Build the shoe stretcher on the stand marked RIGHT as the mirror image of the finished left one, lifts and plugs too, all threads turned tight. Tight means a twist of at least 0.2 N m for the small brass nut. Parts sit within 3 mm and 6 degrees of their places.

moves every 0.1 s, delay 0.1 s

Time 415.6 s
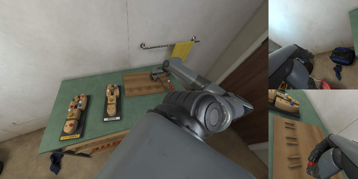C550 R535628384499600499416500554010t517533623i525559624m506560625r487542557e594577294 L358565199500600501578501437096t517513622i529394623m506393625r482393621e421577133 E448550

R433495494501499501500
R433497494
R433498494
R433498495500499500500
R433499495
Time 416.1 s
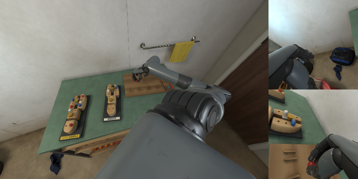C550 R499626381499600499415500553010t517533623i525559624m506560625r486542556e584580311 L358565199500600501578501437096t517513622i529394623m506393625r482393621e421577133 E448550

R433500495501499501500
R434502494
R434503494
R435506495500499501500
R439508495
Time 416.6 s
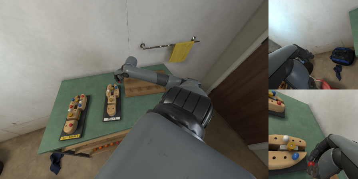C550 R463627378499600500415500552010t517533623i525559624m506560625r486542556e562587327 L358565199500600501578501437096t517513622i529394623m506393625r482393621e421577133 E448550

R454512496
R472514497
R488510498
hold
hold
